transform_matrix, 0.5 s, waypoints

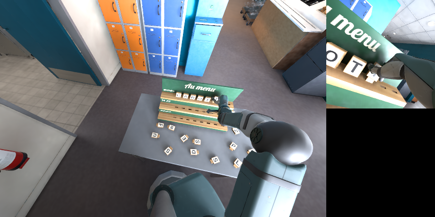R 506 549 180, 29 50 -82, 64 53 55, 0, tips 56 54 113, 21 42 64, 6 48 119. Base. Head 70 58. Camera -36 239 828, 18 50 -84, 94 -34 0
matrix: -0.711 0.638 0.294 0.506 0.685 0.535 0.495 0.549 0.159 0.554 -0.817 0.180; gripper: 0.000; thumb: 0.056 0.054 0.113; index: 0.021 0.042 0.064; middle: 0.006 0.048 0.119
base: 0.000 0.000 0.000
head: 1.220 1.005

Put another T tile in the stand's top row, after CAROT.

matrix: -0.746 0.528 0.406 0.500 0.659 0.499 0.563 0.545 0.095 0.688 -0.720 0.173; thumb: 0.053 0.055 0.114
base: 0.000 0.000 -0.001
head: 1.218 1.005
